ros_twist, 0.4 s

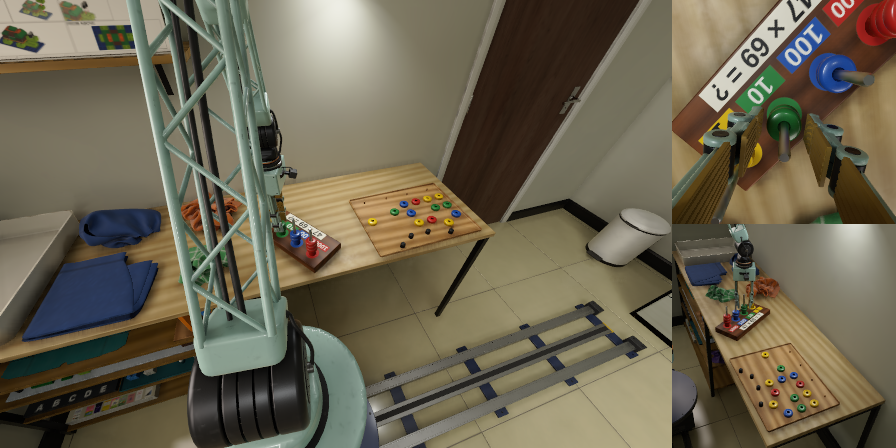R -51 -568 99, 0 0 -100, 34 94 0, 50. Base. Head -108 44. Camera -45 132 727, -22 -69 -69, -95 31 0

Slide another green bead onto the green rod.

twist: {linear: {x: 0.000, y: 0.000, z: 0.027}, angular: {x: 0.00, y: 0.00, z: 0.00}}
gripper: {position: 0.050}
cmd_vel: {linear: {x: 0.000, y: 0.000}, angular: {z: 0.000}}
head: {pan: 0.00, tilt: 0.00}
